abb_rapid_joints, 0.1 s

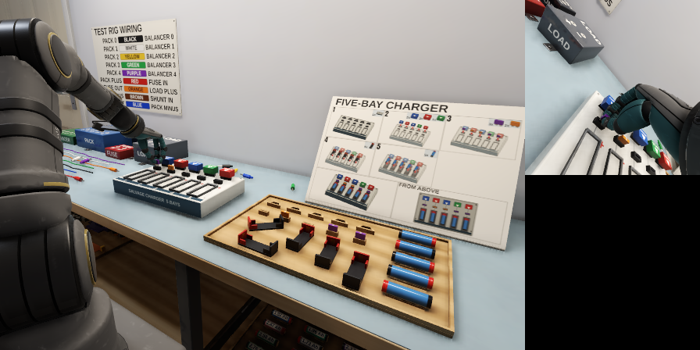R joints -61 28 -18 85 -39 41 69, 499 341 894, 16 -3 -99, 99 3 16, 0, tips 13 32 104, 18 45 105, 4 46 105. Torso joints 406. Base. Camera -40 -338 1130, 82 48 -32, 51 -86 3
MoveAbsJ [-60.8,27.6,-17.8,85.1,-38.7,41.3,68.7], vmax, fine, tool0;
g_MoveTo 0.4;
Set_thumb [12.9,32.4,104.0];
Set_index [17.7,44.8,105.5];
Set_middle [4.2,45.9,104.9];
Set_torso [406.1];
Set_base [0.0,0.0,0.0];

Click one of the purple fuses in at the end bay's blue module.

MoveAbsJ [-61.0,28.0,-18.0,85.5,-39.1,40.9,69.4], vmax, fine, tool0;
g_MoveTo 0.0;
Set_thumb [14.9,46.3,98.8];
Set_index [16.9,35.3,101.6];
Set_middle [4.2,41.5,102.9];
Set_base [0.1,0.1,0.0];
